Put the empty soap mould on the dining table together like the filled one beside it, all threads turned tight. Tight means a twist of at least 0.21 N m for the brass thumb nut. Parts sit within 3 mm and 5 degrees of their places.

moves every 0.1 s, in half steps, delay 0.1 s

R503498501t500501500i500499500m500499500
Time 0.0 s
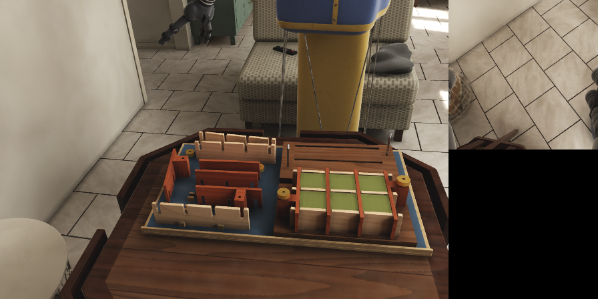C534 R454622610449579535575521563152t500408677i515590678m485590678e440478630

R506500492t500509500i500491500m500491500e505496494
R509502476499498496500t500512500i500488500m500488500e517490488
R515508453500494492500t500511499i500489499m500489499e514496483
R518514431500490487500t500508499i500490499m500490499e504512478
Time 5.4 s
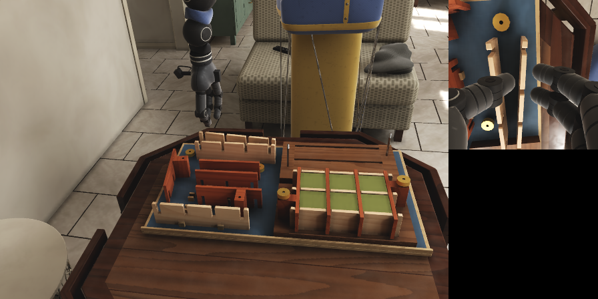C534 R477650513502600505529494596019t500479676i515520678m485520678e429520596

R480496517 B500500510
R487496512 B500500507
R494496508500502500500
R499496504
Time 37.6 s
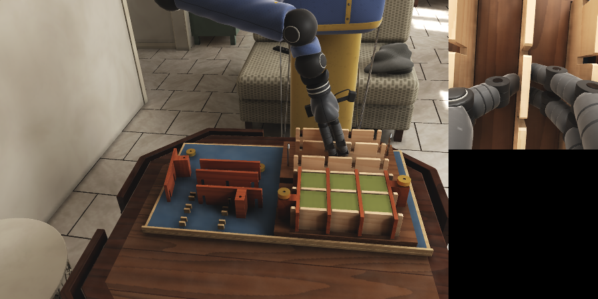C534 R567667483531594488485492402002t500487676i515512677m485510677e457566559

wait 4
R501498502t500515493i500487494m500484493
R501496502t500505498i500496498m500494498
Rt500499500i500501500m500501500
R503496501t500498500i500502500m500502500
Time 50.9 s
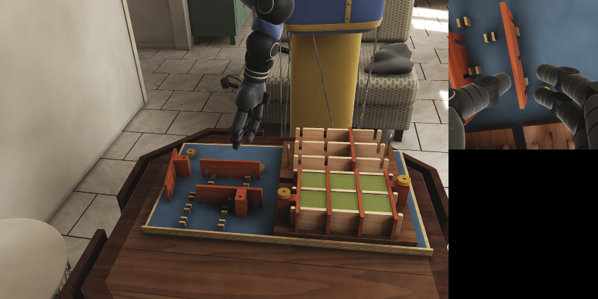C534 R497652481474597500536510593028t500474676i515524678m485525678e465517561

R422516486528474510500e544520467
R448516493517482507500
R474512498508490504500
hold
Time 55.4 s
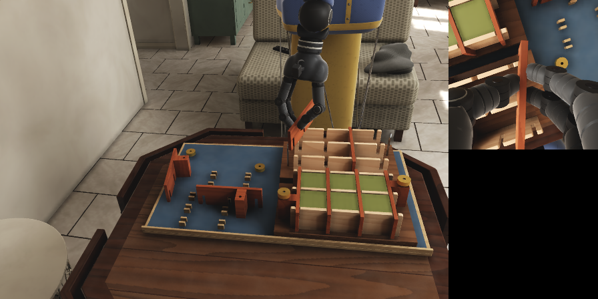C534 R540638478483596476412496548002t500487676i515511678m485511678e478505558

R597514501494454506500
R573520500495466504500
R538522501496484501500
R513516502
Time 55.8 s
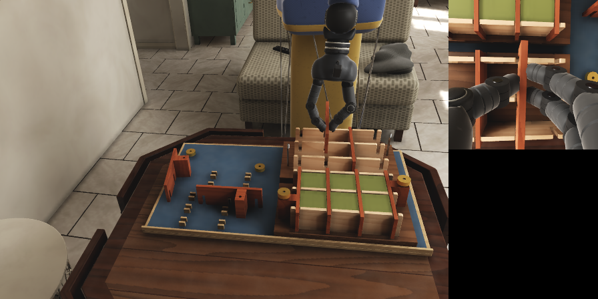C534 R558642477487594468402493520002t500487676i515511678m485511678e488505553

R503506503499498498500
hold
hold
hold
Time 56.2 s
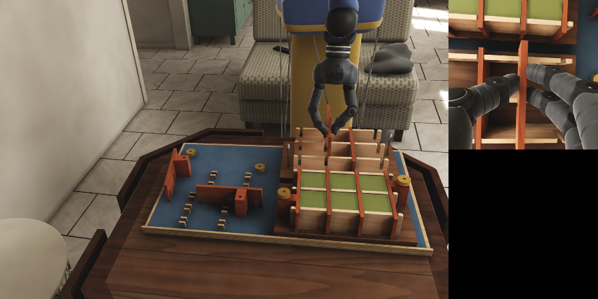C534 R558644477488594468402494519002t500487676i515511678m485511678e488507552

R498502501501502502500
R496508499
R497510499499500503500
R498510501
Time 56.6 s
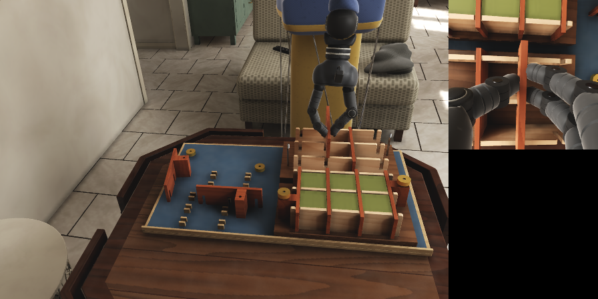C534 R558645477487594468402493520002t500487676i515511678m485511678e489508552

R501516504
R501522504e493534490
R503526501e485554486
R501524502e488544489
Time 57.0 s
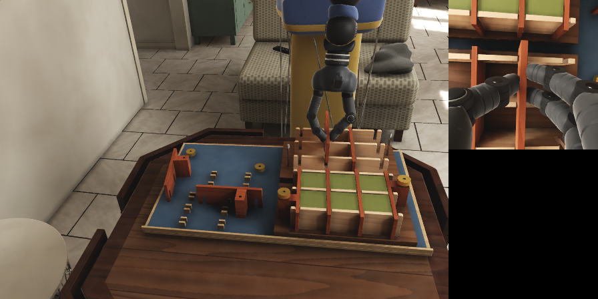C534 R557649477487594467402493519002t500487676i515511678m485511678e489511550

R501522502e497530490
R503516501
R505516503
R503520503
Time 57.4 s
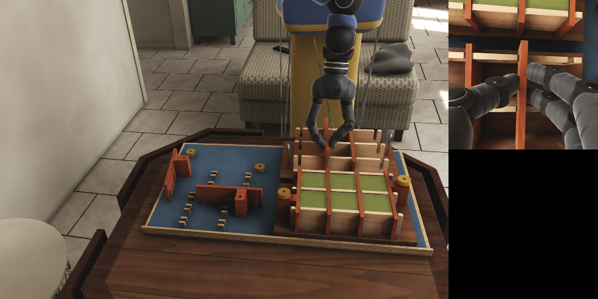C534 R557654477487594467402493519002t500487676i515511678m485511678e487517549

R503522501
R500524500
R501520502
R501514504
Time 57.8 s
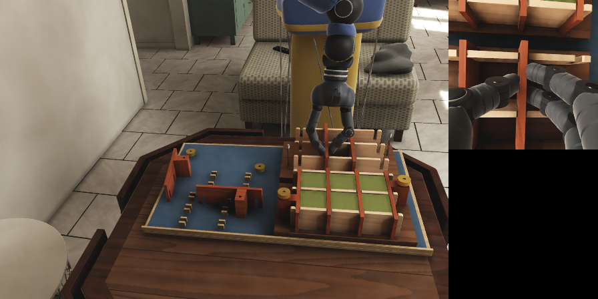C534 R557659477487594467402493519002t500487676i515511678m485511678e487521548

R503506501
R503502501
hold
hold
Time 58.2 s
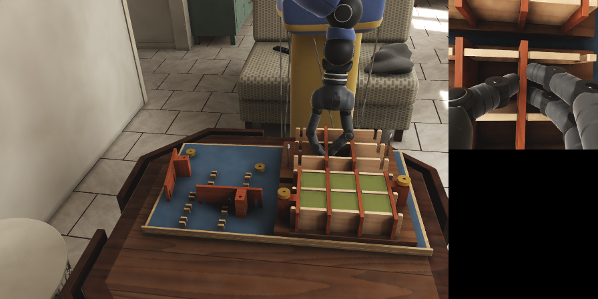C534 R558662477487594467402493519002t500487676i515511678m485511678e488523547

hold
R501496502t500511495i500491496m500490496
R501494502t500499500i500499500m500499500
R503494501t500499500i500501500m500501500
Rt500498500i500503500m500503500
R503496501t500497500i500504500m500504500
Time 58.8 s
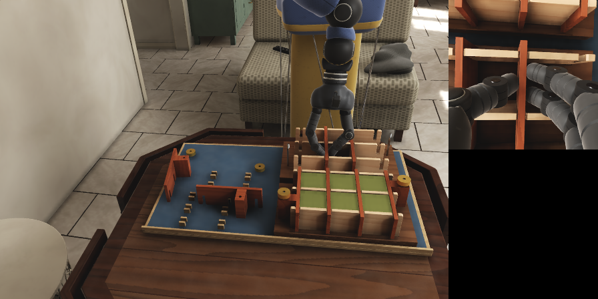C534 R557661477487594467402493519005t500484676i515512678m485512678e487522547

Rt500496500i500506500m500506500
hold
hold
R501480502
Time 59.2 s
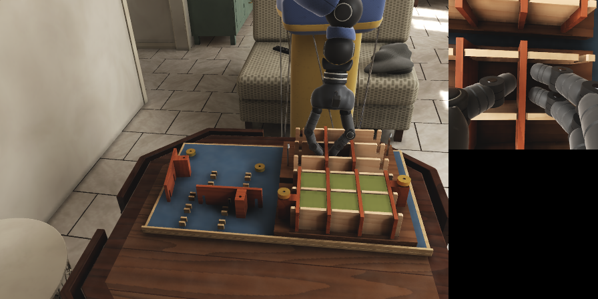C534 R557661477487594467402493519015t500480676i515518678m485518678e487522547

R494460502t500496500i500504500m500504500
R474438504t500487500i500512500m500512500
R450430507502498499500t500480500i500520500m500520500
R421440508501496497500t500479500i500522500m500522500e429468547
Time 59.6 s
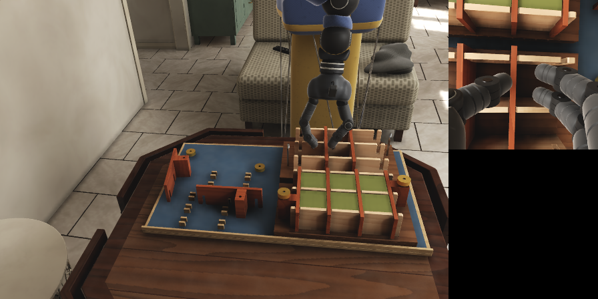C534 R553652477487594467402493519031t500472676i515526678m485526678e484518550

R402466509e414482554
R392488509499496498500e408500556
R387500508499494498500t500497500
R388504510
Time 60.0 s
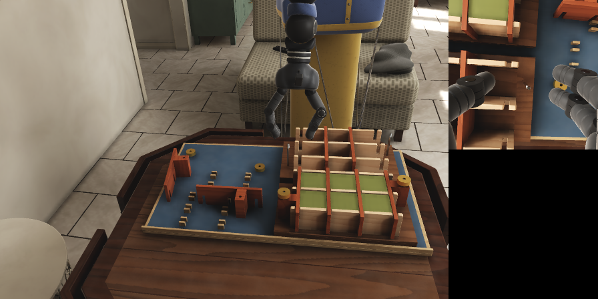C534 R532646479490594467401495516066t500455676i515544678m485544678e467513562

R388506512500496500500
R390508511499494498500
R392508510499494498500e408552566
R388508510501496497500e402578570
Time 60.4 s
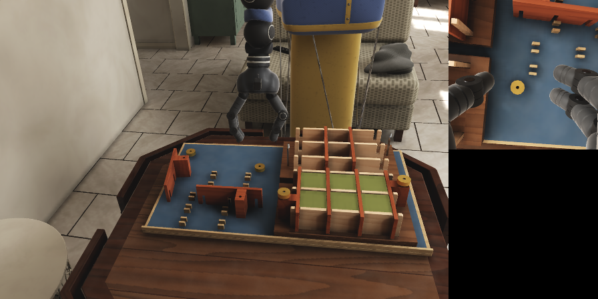C534 R508648481492594467401496512068t500454676i515544678m485544678e448516575

R388508510501496497500e413570571
R386508510499494498500
R390506509
R390508509498496501500
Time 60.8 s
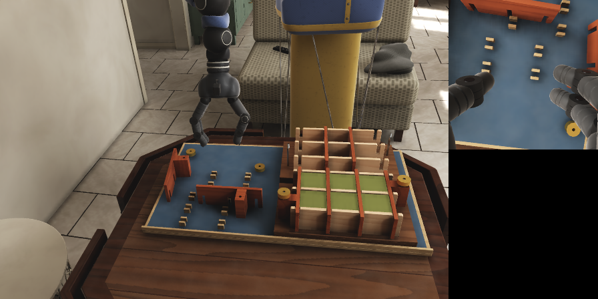C534 R486650482495594467400498508068t500454676i515544678m485544678e429528591

R394510510498496501500e458518559
R402512509499496498500e464526551
R419512508e466546544
R445514506e475544529
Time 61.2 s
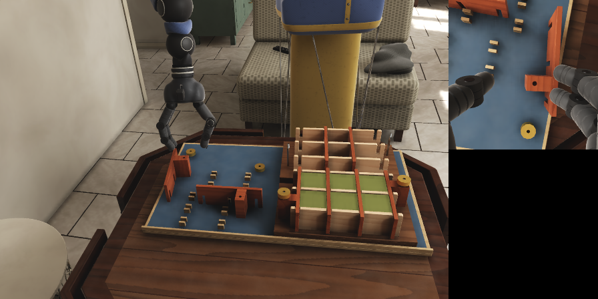C534 R461653484498594466400500505068t500454676i515544678m485544678e420533604

R472514505
R494504500
hold
hold
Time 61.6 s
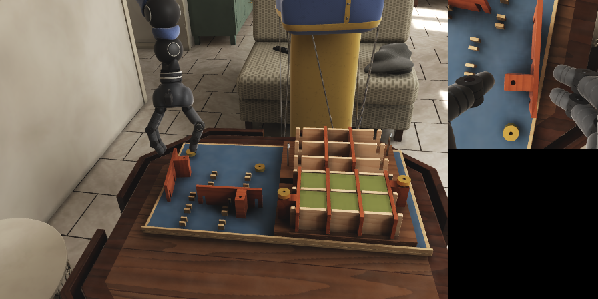C534 R455656485498594466400500505068t500454676i515544678m485544678e416538608

hold
R501508504
R503520503500498500500t500503500i500497500m500497500
R503534503t500505500
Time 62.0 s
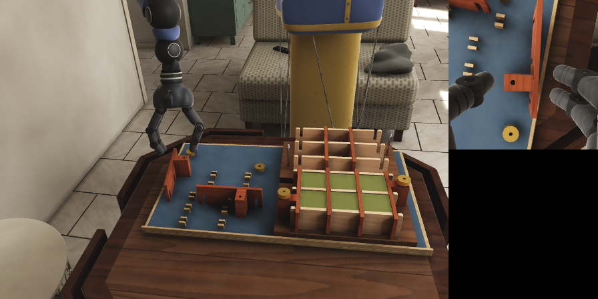C534 R455657485498594466400499505068t500454676i515544678m485544678e416539608

R503538503t500503500i500497500m500497500
R503534503t500504500i500497500m500496500
R503520501t500510499i500492499m500491499
R501510502t500505500i500495500m500495500
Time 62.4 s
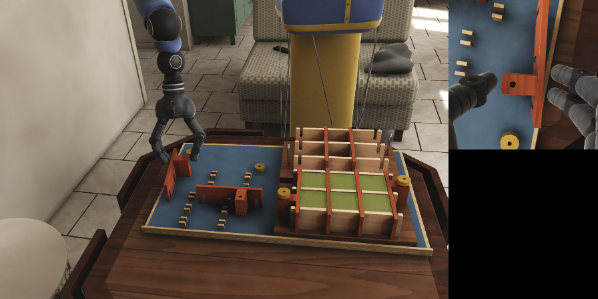C534 R455665485498594467400499504059t500459676i515541678m485540678e417542607

R501504502t500505500i500495500m500495500
Rt500499500i500496500m500495500
Rt500499500i500495500m500495500
Rm500501500
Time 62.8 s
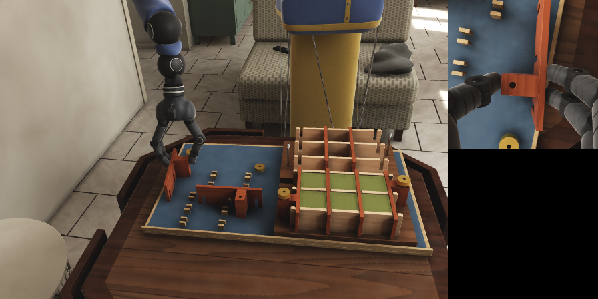C534 R455667485498594466400499504048t500464676i515535678m485535678e417543606

Rt500501500i500499500m500499500
R503494501t500511498i500494499m500492498
R503482501t500521495i500487497m500484496
R504464501t500525492i500482495m500481494
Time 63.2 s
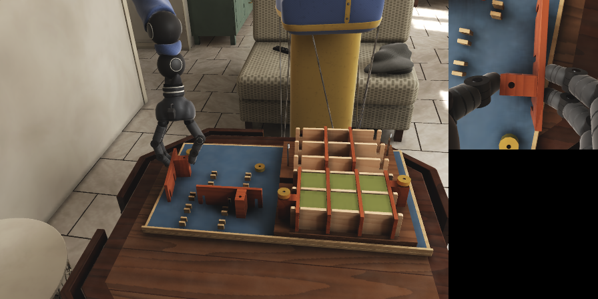C534 R455667485498594466400499504046t500465676i515533678m485533678e417543606

R509436501e500476506
R518416503t500524492i500480494m500479494e500468508
R539404503e506462500
R559410502500502500500e515460487
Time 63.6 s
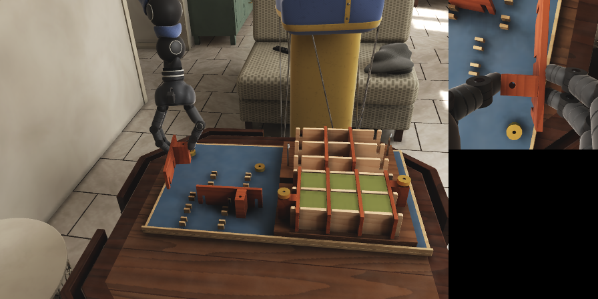C534 R457653485498594466400500504044t500466676i515532678m485532678e416538608

R582428502
R597452503500502500500
R609470502500502500500
R610484503502504499500e539482444
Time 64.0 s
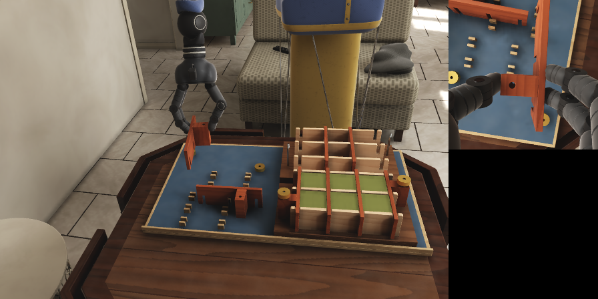C534 R475640485498594465400500506044t500466676i515532678m485532678e420531604

R614494504e546484438
R613494505500502500500e546488440
R613496505500502500500e548492439
R614494502500502500500e553492435
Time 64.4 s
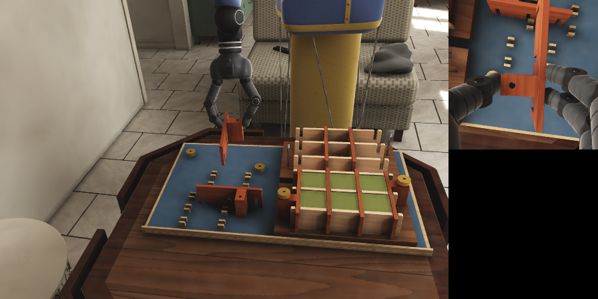C534 R498639486497594466400499508044t500466676i515532678m485532678e429527592

R613496505500502500500e558492436
R613496505500504500500e560492437
R612496503e563494439
R614494504502502499500e570494436
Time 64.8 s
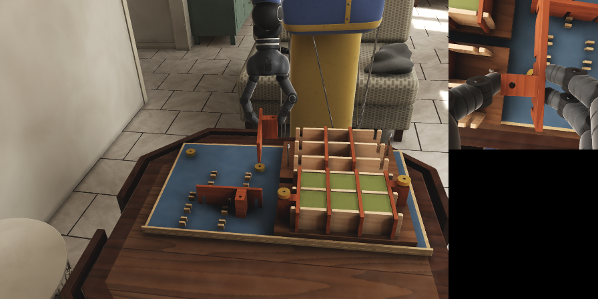C534 R522639486496594466401499511044t500466676i515532678m485532678e442524578

R613496505502502499500e571494440
R610496503500502500500e576498441
R610496503500502500500e577496445
R613494505499504498500e585498444
